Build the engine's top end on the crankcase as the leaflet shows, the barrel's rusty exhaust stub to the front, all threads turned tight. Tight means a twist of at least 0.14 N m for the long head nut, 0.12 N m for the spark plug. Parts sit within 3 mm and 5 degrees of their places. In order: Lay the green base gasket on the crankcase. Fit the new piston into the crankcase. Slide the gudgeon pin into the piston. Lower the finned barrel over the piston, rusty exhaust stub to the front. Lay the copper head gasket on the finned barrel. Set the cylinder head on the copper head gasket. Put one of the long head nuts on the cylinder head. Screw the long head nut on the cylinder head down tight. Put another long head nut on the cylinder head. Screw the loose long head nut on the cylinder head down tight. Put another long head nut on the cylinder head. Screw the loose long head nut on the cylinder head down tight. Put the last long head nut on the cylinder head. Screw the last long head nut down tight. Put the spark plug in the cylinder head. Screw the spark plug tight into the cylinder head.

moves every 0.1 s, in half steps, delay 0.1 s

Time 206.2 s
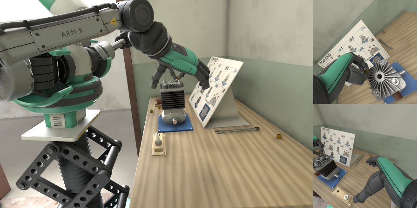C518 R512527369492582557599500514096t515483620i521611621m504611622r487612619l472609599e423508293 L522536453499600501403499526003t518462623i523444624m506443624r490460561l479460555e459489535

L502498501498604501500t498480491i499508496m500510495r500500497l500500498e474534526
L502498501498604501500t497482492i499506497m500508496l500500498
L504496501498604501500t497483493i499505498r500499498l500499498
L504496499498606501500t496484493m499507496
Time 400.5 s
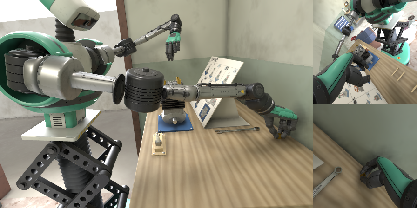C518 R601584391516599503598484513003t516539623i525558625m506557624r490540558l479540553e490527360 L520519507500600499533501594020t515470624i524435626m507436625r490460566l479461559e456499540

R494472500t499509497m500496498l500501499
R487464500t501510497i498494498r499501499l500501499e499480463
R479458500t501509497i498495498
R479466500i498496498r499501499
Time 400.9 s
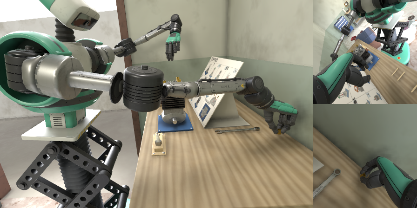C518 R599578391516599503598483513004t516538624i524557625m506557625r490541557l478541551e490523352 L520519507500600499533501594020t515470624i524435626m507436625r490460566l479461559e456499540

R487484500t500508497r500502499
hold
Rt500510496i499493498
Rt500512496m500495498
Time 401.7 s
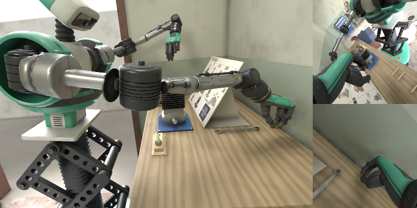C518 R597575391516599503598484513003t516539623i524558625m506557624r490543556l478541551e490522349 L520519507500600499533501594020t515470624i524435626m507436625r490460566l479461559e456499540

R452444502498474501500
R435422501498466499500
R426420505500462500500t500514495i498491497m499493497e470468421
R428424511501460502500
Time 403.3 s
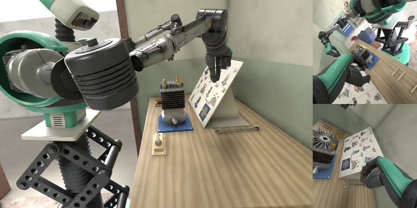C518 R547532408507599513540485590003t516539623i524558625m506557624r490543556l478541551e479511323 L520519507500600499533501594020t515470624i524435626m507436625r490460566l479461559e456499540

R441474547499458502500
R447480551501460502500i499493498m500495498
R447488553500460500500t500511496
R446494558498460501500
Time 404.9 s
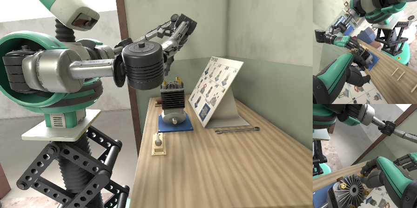C518 R507530452493599510442488581004t516539624i524558625m506557625r490543556l478541551e492512360 L520519507500600499533501594020t515470624i524435626m507436625r490460566l479461559e456499540

hold
R500500500t500509497m500496498
hold
Rt500510497
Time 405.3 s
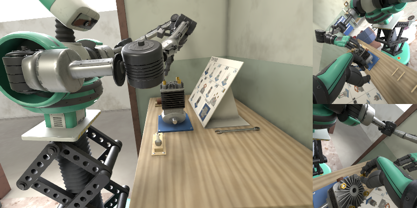C518 R507530452493599510442488580004t516538624i524558625m506557625r490543556l478541551e492511360 L520519507500600499533501594020t515470624i524435626m507436625r490460566l479461559e456499540

Ri499494498
R499500498
R496508495
R493514492
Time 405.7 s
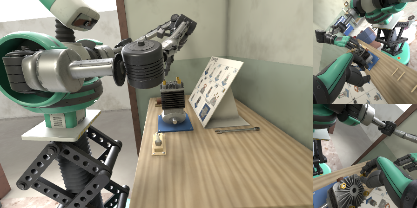C518 R507531452493599510442488581004t516539624i524558625m506557625r490543556l478541551e492512359 L520519507500600499533501594020t515470624i524435626m507436625r490460566l479461559e456499540

R494514495t500508497i498495498
R498508501t499507498m500497499
R499506504i499496499
R500506506i499495499
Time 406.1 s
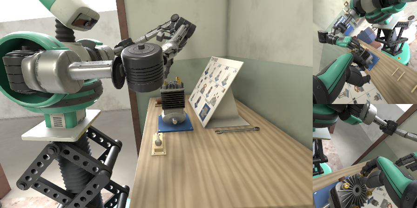C518 R507533451493599510442488581004t515538624i524558625m506557625r490543556l478541551e492513358 L520519507500600499533501594020t515470624i524435626m507436625r490460566l479461559e456499540

hold
R500504500t501506498
R500506500t500505498i499497499m500498499
R500506500t500503499r500499501l500500501
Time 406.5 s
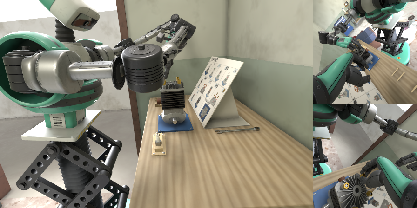C518 R507534451493599510442488581004t515538624i524558626m506557625r490543556l478541551e492514358 L520519507500600499533501594020t515470624i524435626m507436625r490460566l479461559e456499540

Rt500502499i499498499m500499499r500499502l501500502
Rt500503499r500499503l501499502
R500500500t500505498i499497499
Rt500508497i499495498m500497499r499500500
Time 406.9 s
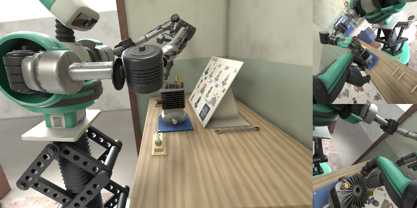C518 R507535451493599510442488580005t516537624i524558625m506557625r490542558l479541553e492514358 L520519507500600499533501594020t515470624i524435626m507436625r490460566l479461559e456499540

Rt500511496i499494498m500496498r500501498l500501499
Rt501513496i498493498m500494498
Rt501513495i498492497r500501498l500501499
Rl500500499
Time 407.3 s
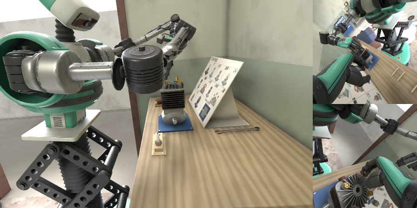C518 R507535451493599510442488581003t516539623i524558625m506557625r490543557l478541552e492514358 L520519507500600499533501594020t515470624i524435626m507436625r490460566l479461559e456499540

Rt500511497i498493498m500495498l500500499
R500502500t500510497i498494498m500496498
R500504500t500509497
R499506502495500497500t500508497i499495498m500497498
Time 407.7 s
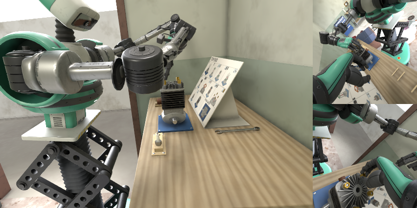C518 R507535451493599510442488580003t516539624i524558626m506556625r490543556l478541551e492514358 L520519507500600499533501594020t515470624i524435626m507436625r490460566l479461559e456499540

R499504504489500493500t500506498i499496499m500498499
R497504505486500489500t500505499m500499500
R497504505486500489500t500507498
hold
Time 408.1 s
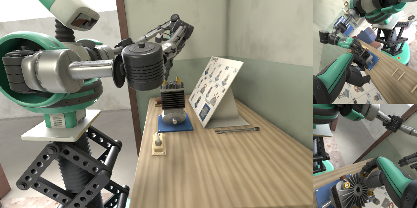C518 R507536451497600504442495581004t516538624i524558626m506556624r490543556l478542551e492512360 L520519507500600499533501594020t515470624i524435626m507436625r490460566l479461559e456499540

Rt499506498i499497499
Rt499505498m501500500l501500501
Rt499504499i499498499r500499501
Rr500499502l501499502
Rt499506498i499497499
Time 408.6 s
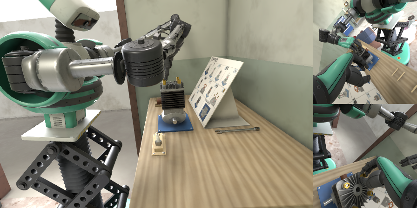C518 R506536451500600501442499581005t515537624i524558625m506556625r490542557l479541552e492511361 L520519507500600499533501594020t515470624i524435626m507436625r490460566l479461559e456499540

R501502502500508500500t500505498i500498499
R501500502498546501500t500502500i500499500r500500499l500501499
R501498502498588501500t500501500i499500500e490476432
R501496502500608500500t500501500i499500500
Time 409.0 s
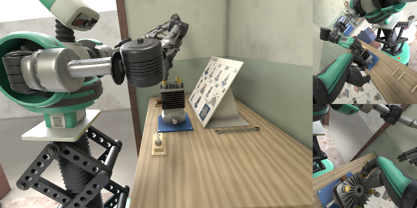C518 R507536452500600499470501595007t515536625i524559626m507557625r490542558l478541552e492509354 L520519507500600499533501594020t515470624i524435626m507436625r490460566l479461559e456499540

R498496501502610499500
R496496501502608499500
R497496503502606499500e488432495
R497496503502576499500t502503499i500498500
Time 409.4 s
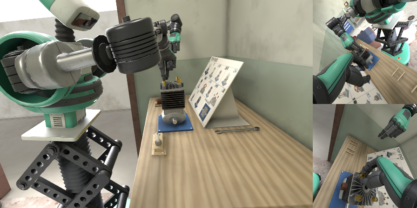C518 R507536452500600500537500593008t514535625i524559626m507556625r490542557l478542552e489501346 L520519507499600499533501594020t515470624i524435626m507436625r490460566l479461559e456499540

R497498503502534499500
Rt503505499
Rt504506499
hold
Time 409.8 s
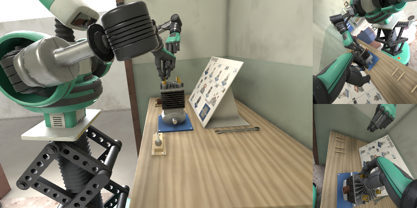C518 R506536452501600501559499581008t514534625i524558626m507556625r490542557l478542552e488495347 L520519507500600499533501594020t515470624i524435626m507436625r490460566l479461559e456499540

R501498502t504507498
hold
Rt503508498
Rt503508498
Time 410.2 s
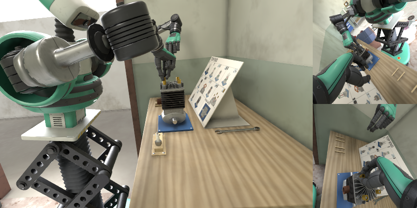C518 R506536452501600501559499581008t515534625i524558626m507556625r490542557l478542552e488494347 L520519507500600499533501594020t515470624i524435626m507436625r490460566l479461559e456499540

R501498502498502501500t503509498i500499499
R499498502499534502500
R497498503499578502500t503509497
R495498504500606500500t503509497e498446570
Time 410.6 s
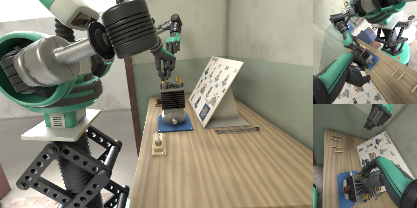C518 R506536451499600500578500563007t515535625i524558625m507556625r490542557l478542552e488491350 L520519507500600499533501594020t515470624i524435626m507436625r490460566l479461559e456499540

R495498504500614500500t503508497i500499499m500501500
R497496505500584500500t503501498i500505499m500507500r500500501l500499501
R499496504498540501500t503499498i500506499m499509500r500500503l500500503
Rt502498499m499508500r500499504l500498505
